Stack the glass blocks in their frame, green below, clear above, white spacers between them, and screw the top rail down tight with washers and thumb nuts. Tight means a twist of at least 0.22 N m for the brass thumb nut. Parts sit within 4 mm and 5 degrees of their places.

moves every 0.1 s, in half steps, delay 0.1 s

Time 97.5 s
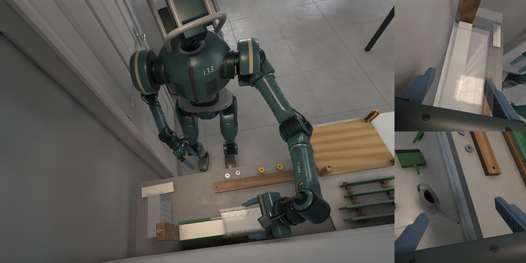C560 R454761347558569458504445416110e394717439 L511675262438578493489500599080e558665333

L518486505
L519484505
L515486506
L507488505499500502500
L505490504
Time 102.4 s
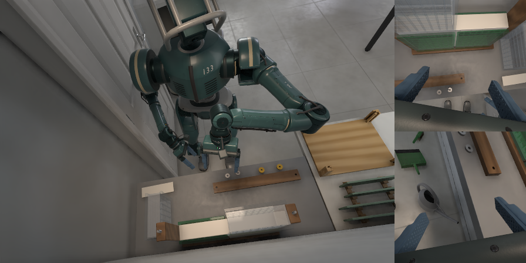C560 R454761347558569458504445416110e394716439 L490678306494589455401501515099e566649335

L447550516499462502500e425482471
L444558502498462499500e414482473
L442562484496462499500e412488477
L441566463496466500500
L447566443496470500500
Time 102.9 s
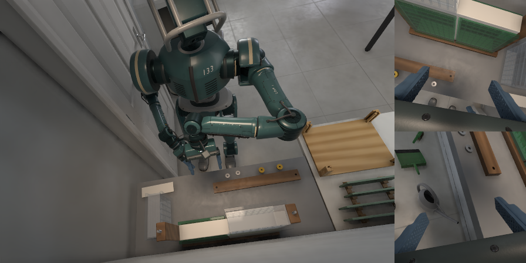C560 R454761347558569457504445416110e394717439 L476692308510588453402501481099e545645328

L455560427494478500500
L462554419494484500500
L469544424496490500500
L480532441496494500500
L489518466
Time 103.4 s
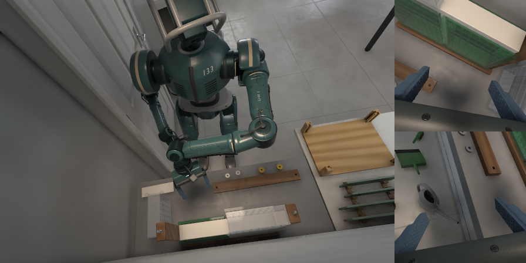C560 R454761347558569458504445416110e394717439 L465707290520586452408500462099e527652326

hold
L501500498
hold
B500500499
B500498489
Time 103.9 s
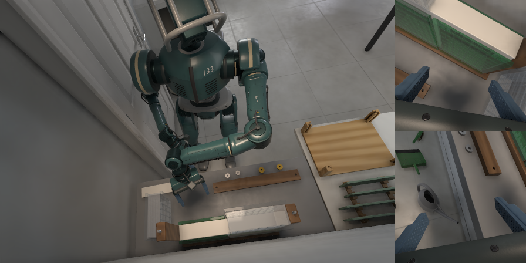C560 R454761347558569458504445416110e394717439 L463710286520585451408500461099e525654326

B501496472
B502493456
B502492452
B502494460
B501497477
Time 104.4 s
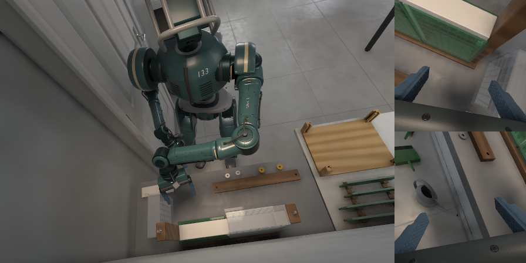C560 R444761349554569452495445416110e394717447 L446710287515585450404499471099e513654321

B501497486
B503492478
B505486462
L494500501 B506482452
B505483455
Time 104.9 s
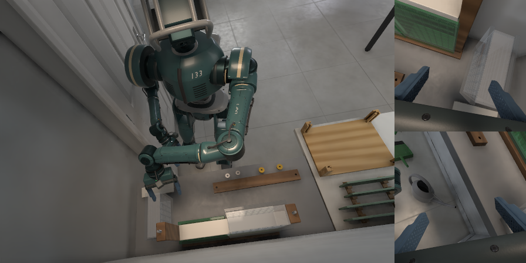C560 R433761351548569446487445417110e394717454 L430709289510585448402499481099e499654316

B504488469
hold
hold
hold
hold
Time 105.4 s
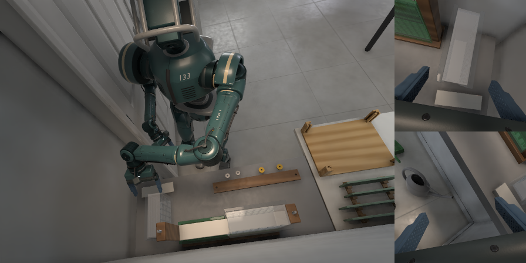C560 R422761354543569442479445419110e392717460 L413709293505585448401500490099e484654314

hold
hold
hold
L504520468
L506540436
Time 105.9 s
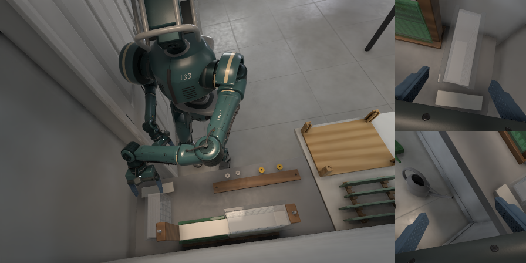C560 R422761354543569442479445419110e392717460 L413709293505585448401499490099e484654314

L511552423
L509550428
L506544446
L503540462
L502538472
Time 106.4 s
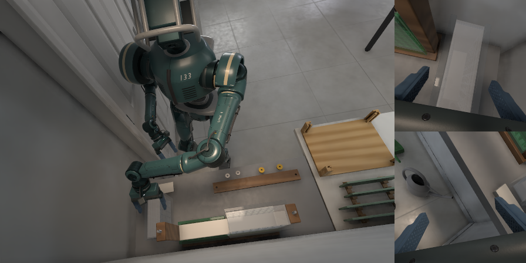C560 R422761354543569442479445419110e392717460 L415721276505585448401500489099e485660314

L504538476
L501534480
L501526484
L501514492
hold
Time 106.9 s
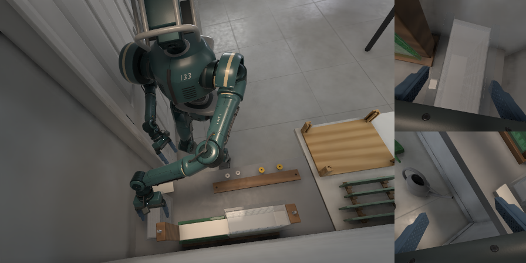C560 R422761354543569442479445419110e392717460 L415730270505585448401500489099e483665315

hold
L500498500500500500468
hold
hold
hold
hold
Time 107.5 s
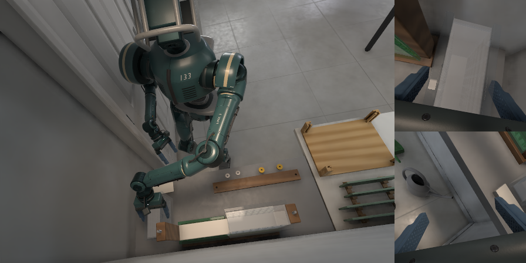C560 R422761354543569442479445419110e392717460 L416731270505585448401499490096e483665315

hold
hold
hold
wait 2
L498462506500502502500
L499424510500504502500
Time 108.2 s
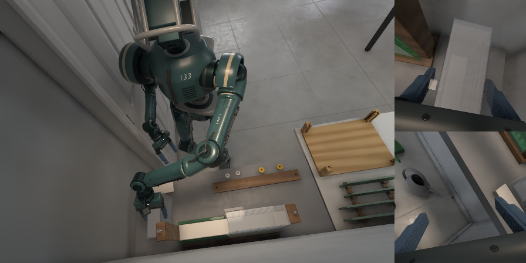C560 R422761354543569442479445419110e392717460 L416731270505585448401500489080e483665315

L497378512498510502500
L499346514496516502500
L503348516496522502500
L507358516496526502500
L515374521496530502500
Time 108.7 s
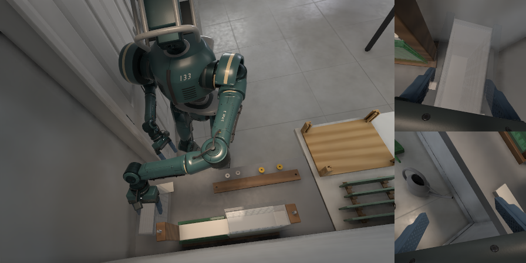C560 R422761354543569442479445419110e392717460 L416707274499586449400500501080e491652311

L518382531496536504500
L522396536496538504500
L525408540496538502500e560458498
L525416540496538502500e562464500
L525418540496540504500e564470502
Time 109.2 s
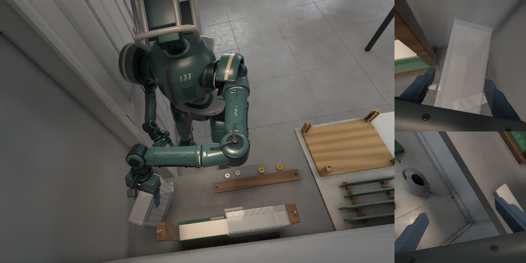C560 R422761354543569442479445419110e392717460 L422684281483586452405500533080e506641309

L525414540498540504500e560468506
L527416542498540504500e558472508
L527416542496540504500e555474510
L527418542496538504500e551476511
L529418542496538504500e547482511
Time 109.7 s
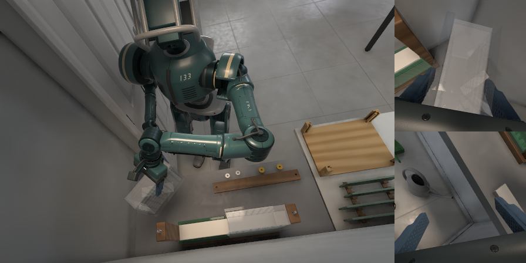C560 R422761354543569442479445419110e392717460 L429669292467586462424500565080e521635310

L529416542498538504500e545480513
L532416536498538504500e545484513
L538414529496540504500e545484515
L547408509496540506500e547486517
L557404488498538506500e545488517
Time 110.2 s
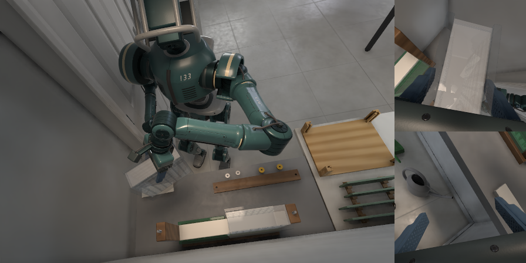C560 R422761354543569442479445419110e392717460 L437653301456587476452500587080e532632313

L563404462498530506500e535492514
L564410444496524504500e527488514
L565418432496520504500e517486511
L563420426496518506500e506486506
L561424422498516506500e496480506
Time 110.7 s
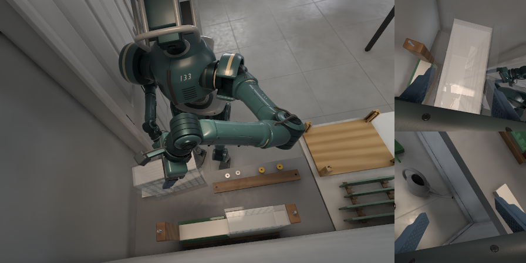C560 R422761354543569442479445419110e392717460 L453635291451587490478499598080e539630316

L555432419498512504500e482478503
L539448418498508504500e468476498
L524464415e454470495
L512480417
L509488426
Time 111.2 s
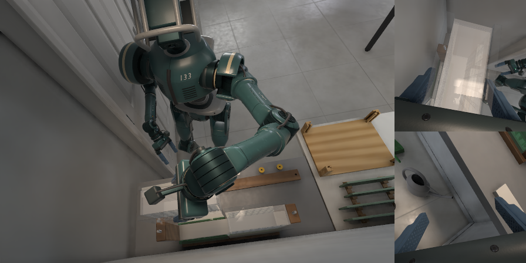C560 R422761354543569442479445419110e392717460 L466625268449586495489499599080e532625315

L505492456
L503492486
L500486504
hold
hold
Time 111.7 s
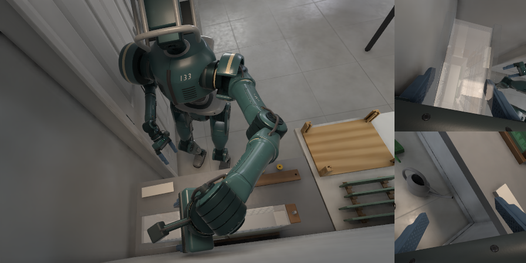C560 R422761354543569442479446419110e392717460 L467628257449586494488500599080e526624314

L502482506
hold
hold
L503482508
L503480510
L503478512
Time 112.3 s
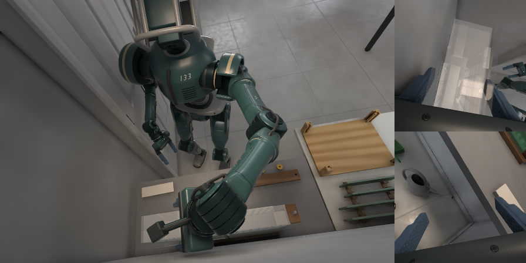C560 R422761354543569442479446419110e392717460 L467628257448585494488500599080e525624314

hold
hold
hold
L502490506498500502500
L502496506
L502500506
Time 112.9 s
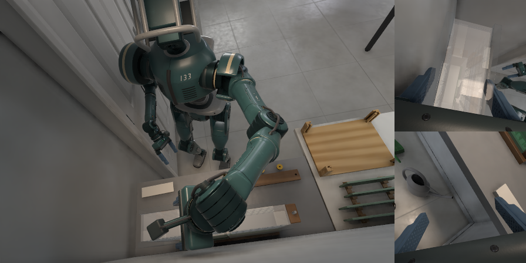C560 R422761354543569442479446419110e392717460 L467627258448585493488500599080e526624314

L504498506
L504496506
L502492506
L502488506
hold
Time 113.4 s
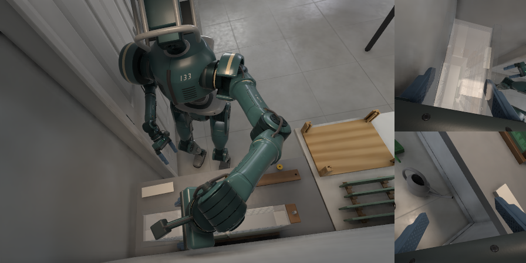C560 R422761354543569442479446419110e392717460 L467631258448585493488500599080e528627314

hold
hold
L504512506
L502544506500502502500
L504564504
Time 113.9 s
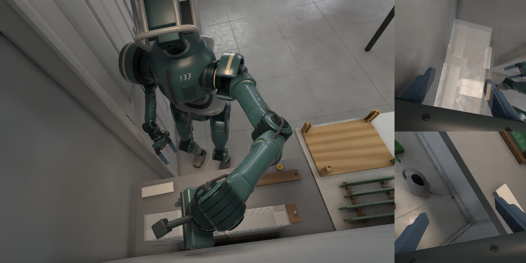C560 R422761354543569442479445419110e392717460 L466635258448585493488501599080e530628314

L504562504
L502564506
L501570508
L504572504
L504572504
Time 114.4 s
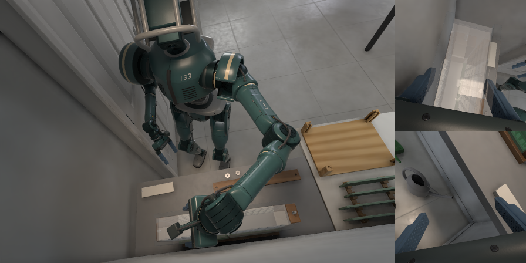C560 R422761354543569442479445419110e392717460 L466657258447585494489500599080e538641314

L504558504
L502538506
L502518506
L502508506
L504496504
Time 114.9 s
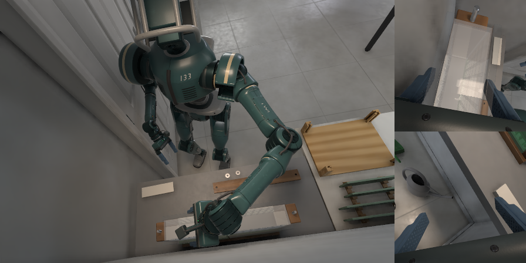C560 R422761354543569442479446419110e392717460 L466673258448585494489500599080e542649315

hold
hold
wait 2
L502482502
L502480500
hold
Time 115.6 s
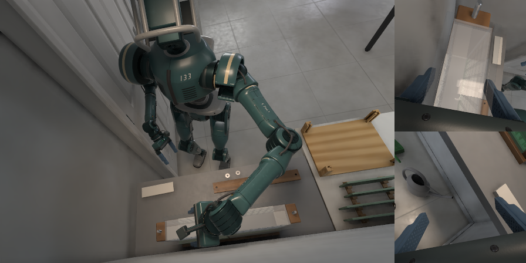C560 R422761354543569442479446419110e392717460 L466674257448585494489500599080e542650315

hold
L502480504
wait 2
L502484504
L502490504498498502500
L500492504
L498492504498500502500
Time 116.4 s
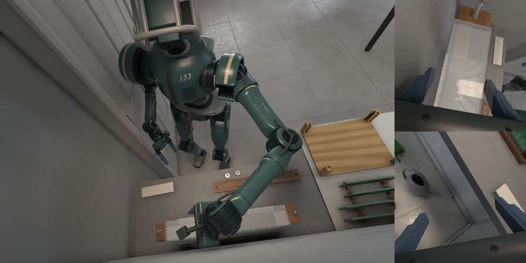C560 R422761354543569442479446419110e392717460 L466675257448585494488500599080e542650315

L496488504
L498488504
hold
hold
L496496504500500500514
L496496504500500500513
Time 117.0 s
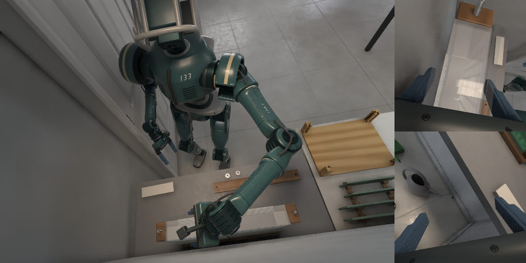C560 R422761354543569442479445419110e392717460 L466676257448585494489501599080e542651315

hold
hold
hold
hold
L500502502500500500500
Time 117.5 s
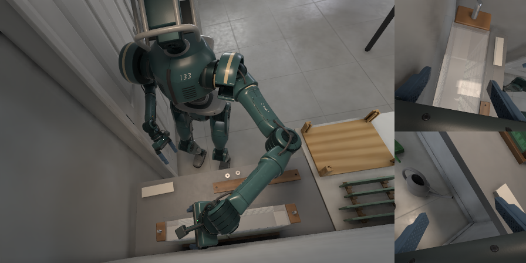C560 R422761354543569442479445419110e392717460 L465676258447585493489501599093e542651315

hold
hold
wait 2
L502502498
L502504496
L502506498
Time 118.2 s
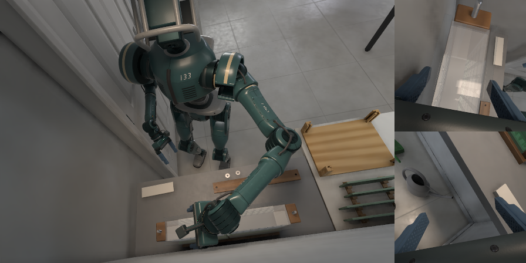C560 R422761354543569442479445419110e392717460 L465676258447585493489501599093e542651315

hold
L500500500
hold
hold
L502462500
L506424502
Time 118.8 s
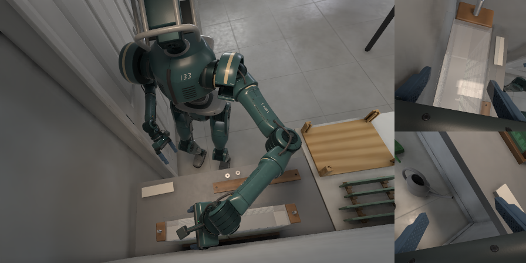C560 R422761354543569442479445419110e392717460 L465677257447585493489501599093e542651315

L505408510
L502420524500500500497
L494448558500504504500e525480512
L488480593500508506500e551498523
L484498613500508506500
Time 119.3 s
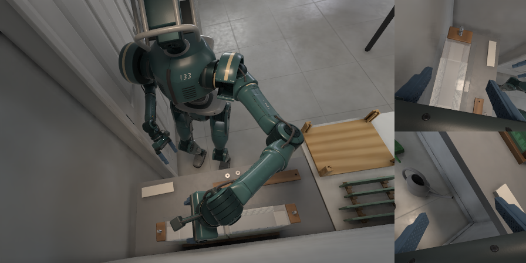C560 R422761354543569442479445419110e392717460 L466658264446584494490501599090e543644316

L482502617502508506497
L478506617502508506500
L476514613502508506500
L473526608501508508500
L469542602501508508495
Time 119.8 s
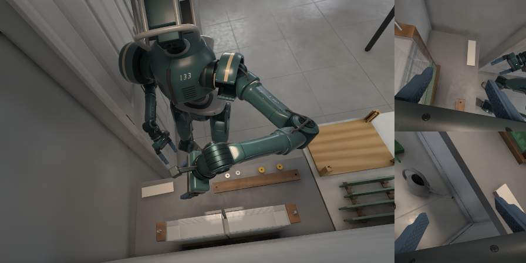C560 R422761354543569442479445419110e392717460 L461659293442581497496501600087e555646322

L466560590501508510500
L463576576501506510500
L462588562501506510500
L461594546501504510497e500534502
L462600534501502510500
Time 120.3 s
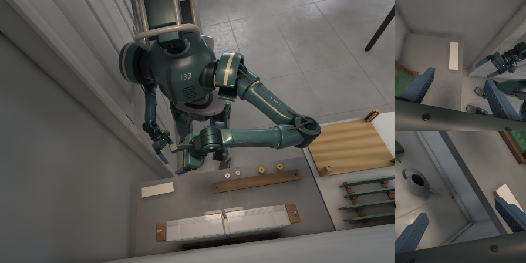C560 R422761354543569442479445419110e392717460 L452676315435576501502501600082e559654325

L462604526501500508500
L467606518502498506500
L469608512500498504497
L472610506500496502500
L474612498500492500500e472552498
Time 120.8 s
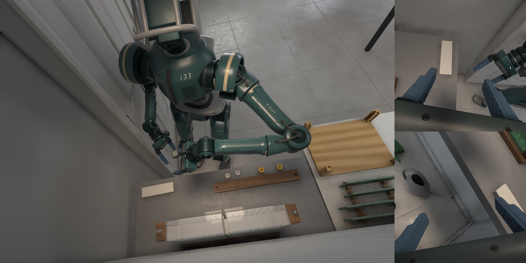C560 R422761354543569442479445419110e392717460 L442703322430572502502500600076e555666324

L481612491500490498500
L483612485498488496500
L487614479498486494500
L490610475501484492500
L494596476501486492500
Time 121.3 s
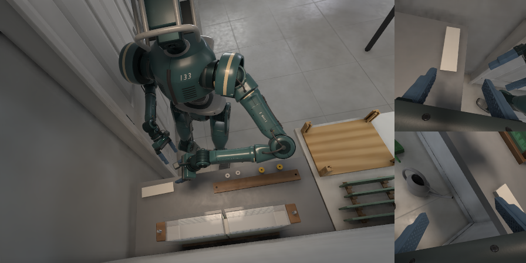C560 R422761354543569442479445419110e392717460 L436733319432573496493500600076e548681325

L495572480500488494500e476530504
L499540488
L500512494
hold
hold
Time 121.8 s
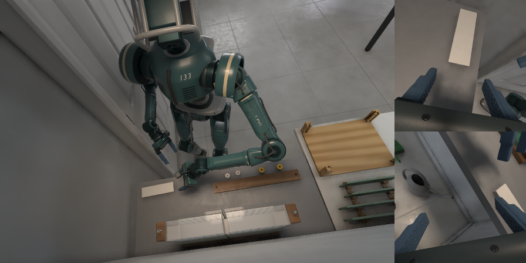C560 R422761354543569442479445419110e392717460 L435749315436576491485500599076e543688327

hold
hold
L500500498
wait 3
L484520497
L468540496
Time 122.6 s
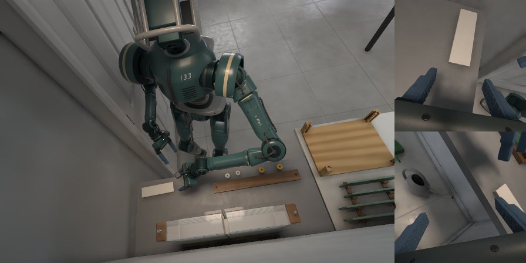C560 R422761354543569442479445419110e392717460 L435749314436576491485500599076e543688327

L462552495500498498500
L466550494
L470546494
L474540496
L480530497
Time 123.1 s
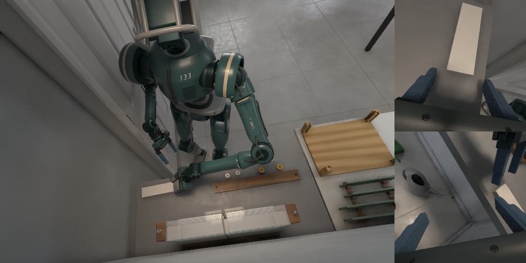C560 R422761354543569442479445419110e392717460 L427761313436576490485500599076e532695327

L486522497
L492516499
L494512500
L496506500
hold
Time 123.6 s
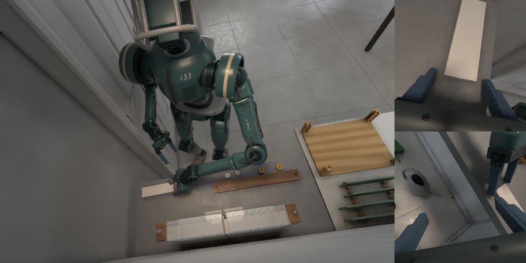C560 R422761354543569442479445419110e392717460 L423766312436577490484500599076e528698328

hold
L502500500500500500465
hold
hold
hold
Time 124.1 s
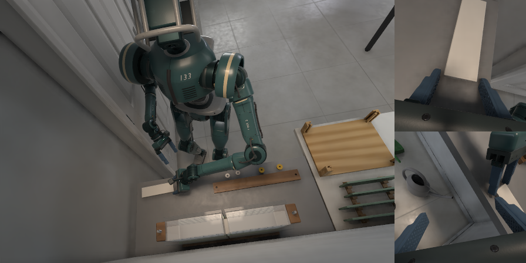C560 R422761354543569442479445419110e392717460 L423767312436576490484500599059e527698328

hold
hold
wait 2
L507462492500496496500e511482489
L515428485503490492500e519466481
L530426470505482484500e519462479
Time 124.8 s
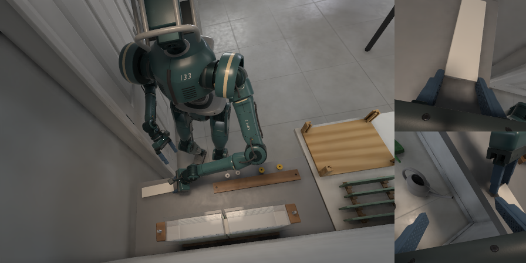C560 R422761354543569442479445419110e392717460 L424764312437577490483500599052e528697327

L545450463507474478500e515468481
L549456459510470477500
L549458461510470477500
L544454469512470477500
L540446479513468479500
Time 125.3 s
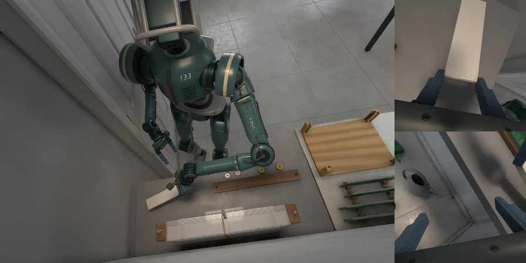C560 R422761354543569442479445419110e392717460 L434749303455588483462498592052e532688322

L533436492515466483500
L528432506515468485500
L521424517517468489500
L514416527519466491500
L508414535520466493500
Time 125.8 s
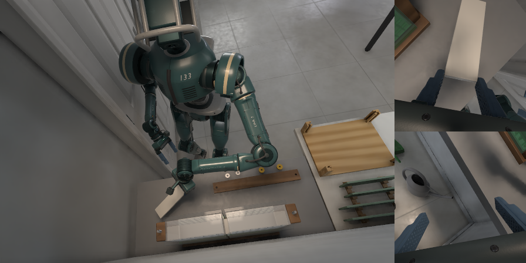C560 R422761354543569442479445419110e392717460 L443732302474596486435494576052e532681318

L505412538520466495500
L505410540520466495500e485464483
L505410540520466495500
L503408542520464495500
L503408542520464495500
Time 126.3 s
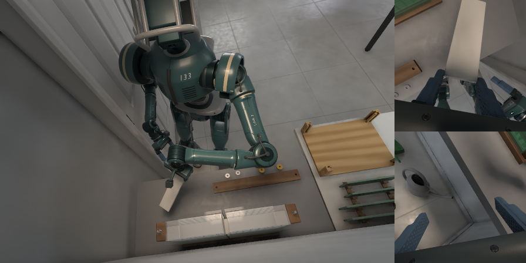C560 R422761354543569442479445419110e392717460 L445709312482598496415486550052e528672314

L503410540520466497500e485446485
L503410540520466497500e495424484
L505408542520466495500e497420486
L505408542520466495500e495424492
Re500496500 L503408540520466495500e496426496
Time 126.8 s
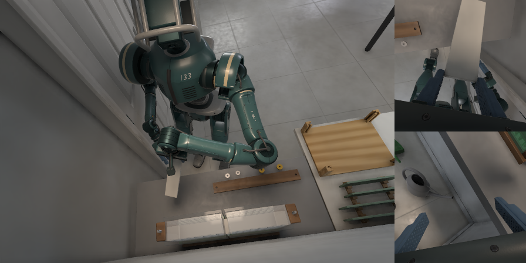C560 R422761354543569442479445419110e392718460 L447685323485598509403484518052e525657310

L501410538520466497500e496436500
L504412536520466497500
L506418532518468497500
L505448520510480499500
L501480508504492500500
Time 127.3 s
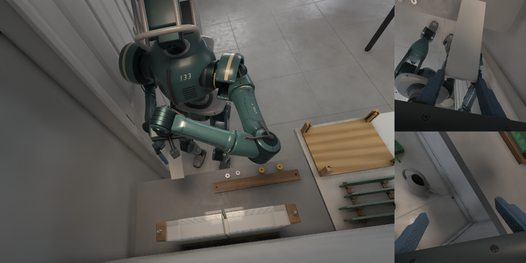C560 R422761354543569442479445419110e392717460 L448662333483596521402487484052e524642310

hold
hold
hold
hold
L500502500
hold
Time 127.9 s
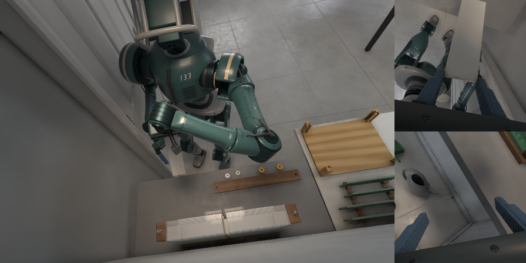C560 R422761354543569442479445419110e392717460 L448660334482596523403487481052e525640310

hold
hold
L504468506508486499500
L509436511514470499500
L515424509516464501500
L520430503518464503500
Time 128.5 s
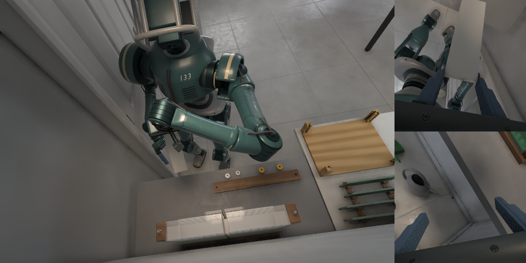C560 R422761354543569442479445419110e392717460 L449653335480595526405488470052e525637311

L523436491518464505500
L525440484516464505500
L528446476516464505500
L530450468514462507500
L533458458513462509500
